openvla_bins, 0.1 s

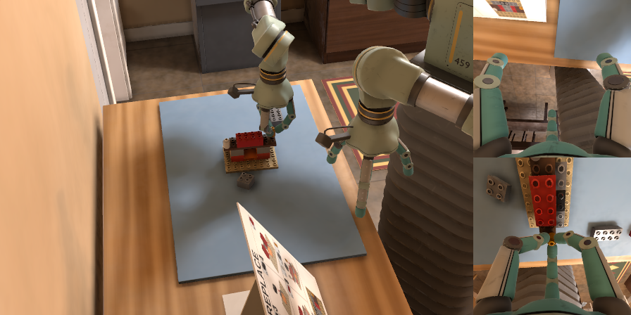R 86 -69 1522, 3 74 67, 45 -61 65, 9, tips 0 -13 144, 10 6 144, -11 6 144. L 239 38 1164, 4 74 67, -69 -46 55, 142, tips 0 82 147, 71 -41 147, -71 -41 147. Base. Camera 1066, -4 -74 -67

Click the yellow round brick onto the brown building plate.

128 129 129 128 128 128 31 128 128 128 128 128 128 128 128 128 128 128 128 128 128 128 255 128 128 128 128 128 128 128 128 128 128 128 128
